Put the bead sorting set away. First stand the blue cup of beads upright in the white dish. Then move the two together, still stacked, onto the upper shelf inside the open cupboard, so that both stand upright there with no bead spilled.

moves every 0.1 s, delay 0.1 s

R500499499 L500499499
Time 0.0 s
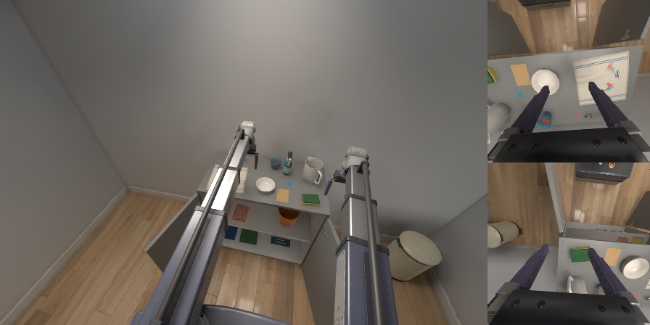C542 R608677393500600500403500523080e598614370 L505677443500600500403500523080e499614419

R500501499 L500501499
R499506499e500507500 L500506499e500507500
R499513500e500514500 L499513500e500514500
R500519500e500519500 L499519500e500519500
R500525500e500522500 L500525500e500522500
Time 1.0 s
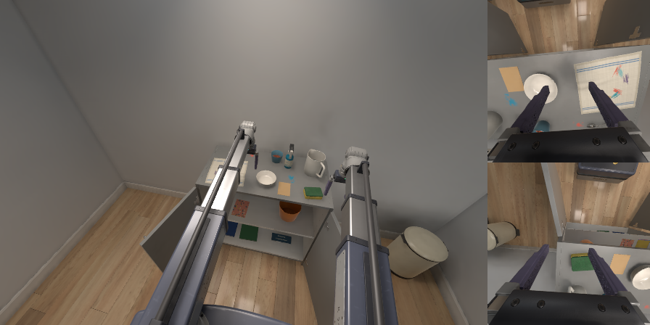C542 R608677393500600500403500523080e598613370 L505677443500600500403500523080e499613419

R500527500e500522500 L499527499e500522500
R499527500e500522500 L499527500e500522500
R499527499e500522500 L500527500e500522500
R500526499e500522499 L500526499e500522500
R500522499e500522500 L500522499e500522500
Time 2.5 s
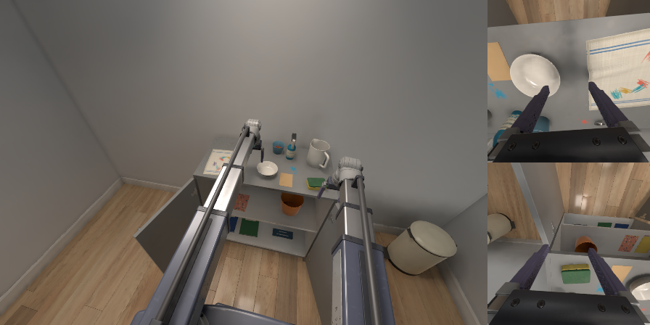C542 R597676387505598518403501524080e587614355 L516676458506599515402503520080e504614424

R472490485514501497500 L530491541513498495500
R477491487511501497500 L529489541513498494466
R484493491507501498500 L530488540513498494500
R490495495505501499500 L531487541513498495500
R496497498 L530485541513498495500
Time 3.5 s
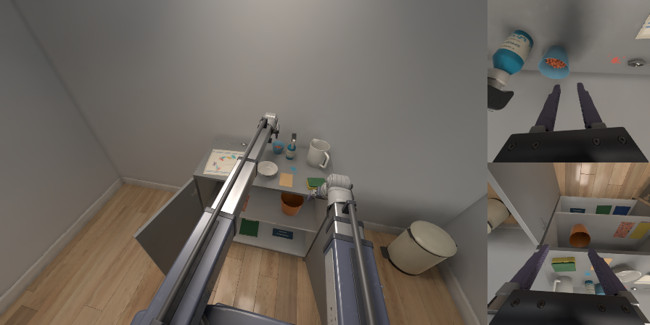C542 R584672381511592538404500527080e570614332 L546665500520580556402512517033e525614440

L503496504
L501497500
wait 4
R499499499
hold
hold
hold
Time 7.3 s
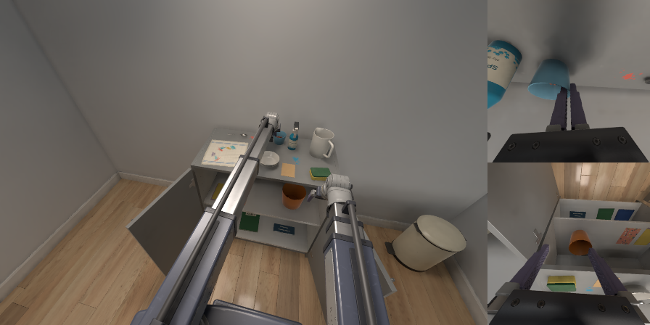C542 R583672380511592538404500527080e570614332 L547664502520579558402513517005e526614442

R500491499e501492500 L500490499e500492500
R500482499e501484500 L500482499e500484500
R500475500e500479499 L500475499e499479499
R500473500e500477498 L500473499e499477498
R500476499e500477500 L500475500e500477500
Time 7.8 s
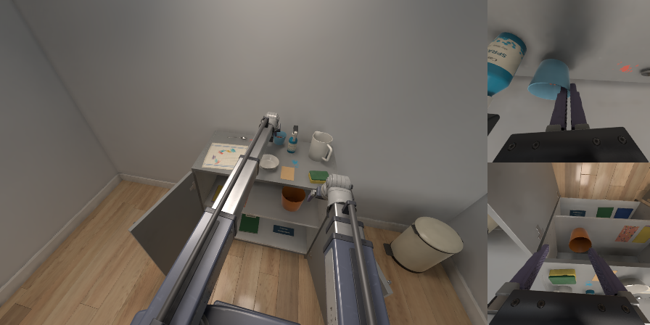C542 R584672380511592539404500527080e570616332 L547664502521579558402513517005e526616442

R499482499e500483501 L500482500e500483501
L500491499
hold
hold
hold
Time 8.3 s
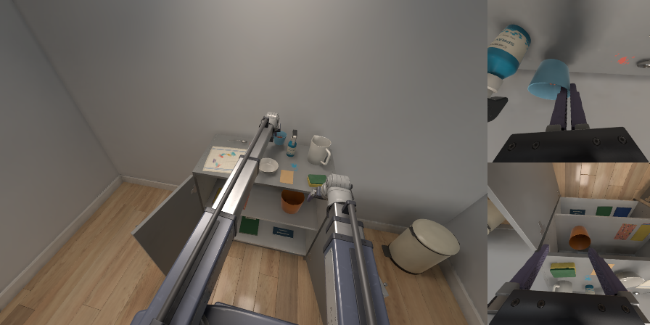C542 R583672380511592538404500527080e570614332 L548664502520579558402513517005e526614442

L498498498
L495498489
L491498479
L486498468
L483498462
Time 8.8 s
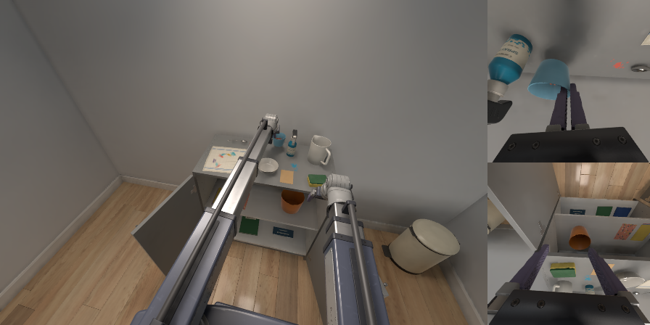C542 R583672380511592538404500527080e570614332 L545664496520579558402513517005e524614437

L482498460
L482498460500499500500
L482499460
L482499460
L482499459
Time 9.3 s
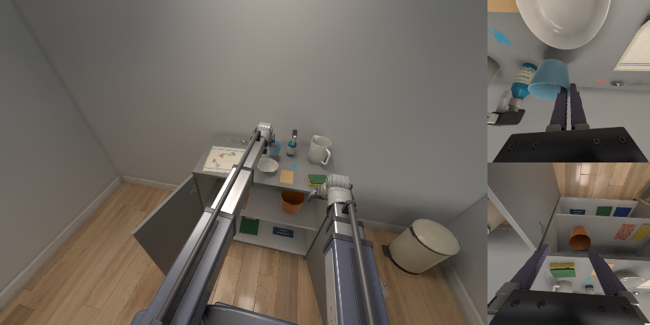C542 R583672380511592538404500527080e570614332 L535664474520579559402513516005e516614416

L482499460
L485499465
L487499471500499500500
L491499480
L495499488
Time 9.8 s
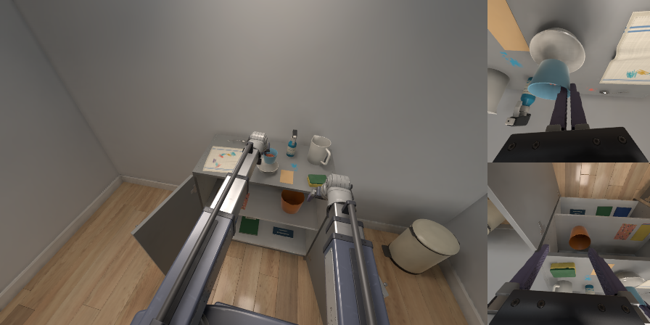C542 R583672380511592538404500527080e570614332 L527664456519579559402513515005e507614397

L498499495
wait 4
L500499499
hold
hold
hold
R500504500e501505500 L500504499e500505500
R500513499e501514500 L500512499e500514500
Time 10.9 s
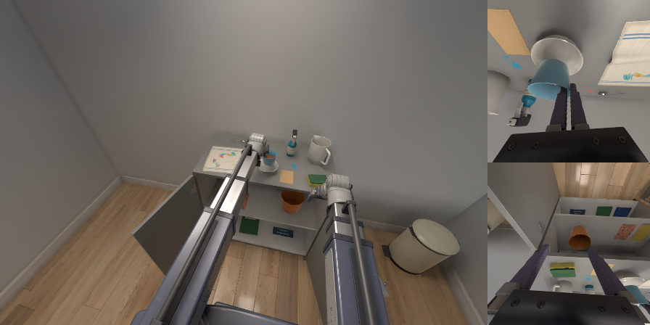C542 R583672380511592538404500527080e570614332 L526664454519579559402513515005e506614394

R500521499e501520501 L500520500e500520501
R500523500e501522501 L500523500e500522502
R500521500e501522500 L500522500e500522501
R500516500e500517499 L499516500e499517500
hold
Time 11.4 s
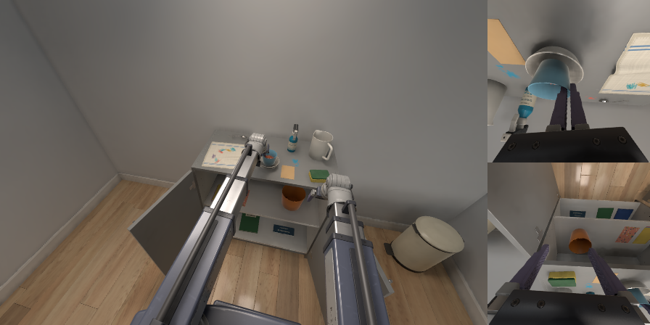C542 R584672380511592538404500527080e570614332 L526664454519579559402513515005e506614394

hold
L500499499
hold
hold
L500499500500500500515
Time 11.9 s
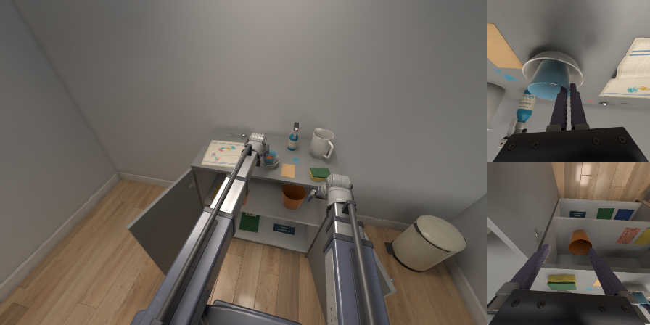C542 R584672380511592538404500527080e570615332 L526664454519579558402513515005e506615394

hold
hold
hold
hold
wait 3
L500492499505498497500
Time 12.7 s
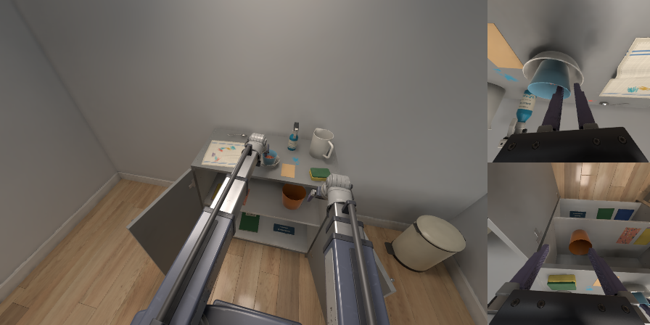C542 R584672381511592538404500527080e570615332 L526664454519579558402513515020e506615394

L499485497509496494500
L498482495509493491500
L496484495507490489500
L495490496503490490500
L495495496500492492500
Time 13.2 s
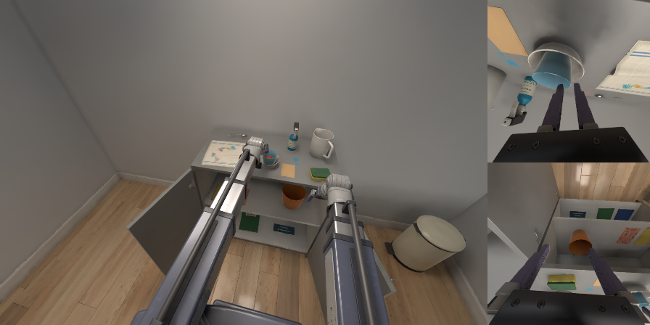C542 R584672381511592538404500527080e570615332 L526658453522569569403524507020e504615386

L495497496499493493500
L494497495499493493500
L495498495499493492500
L495499494498493492500
L496499494498493493500
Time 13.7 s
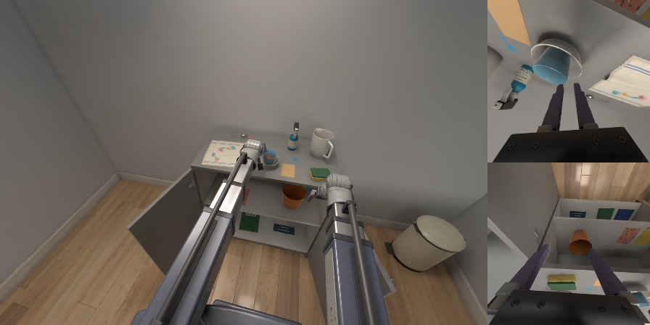C542 R584672381511592538404500527080e570615332 L523656450522567571408537493020e501615382

L496499493498493493500
L496501493497494493500
L495503493496494494500
L495504493495494494500
L496505492495494494500
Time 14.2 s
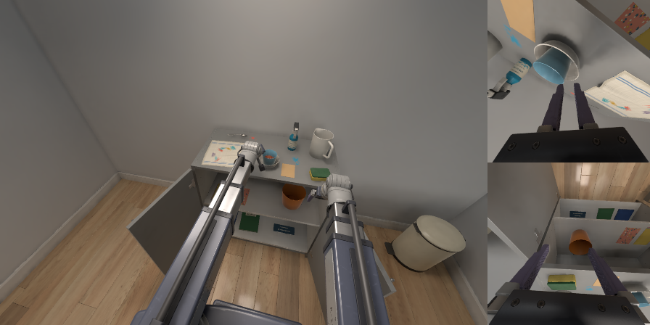C542 R584672381511592538404500527080e570615332 L521657447521568570415548479020e500615379

L498507493494494496500
L500510495492495497500
L502511496491496497500
L502511496491495498500
L503515497488496500500
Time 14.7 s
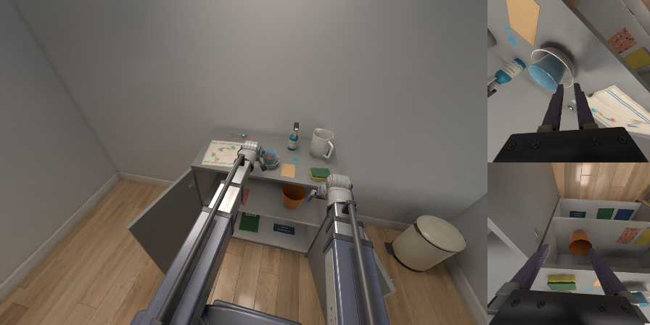C542 R584672381511592538404500527080e570615332 L520662444520575563421551465020e500615380

L504518498486497501500
L503515500487498502500
L502511500490499503500
L501506499494500502500
hold
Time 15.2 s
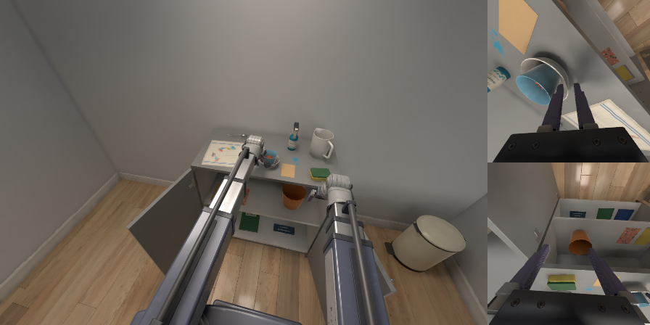C542 R584672381511592538404500527080e570614332 L521669443515587546423540450020e504614390

hold
L499499500
hold
hold
L503502502497500501500
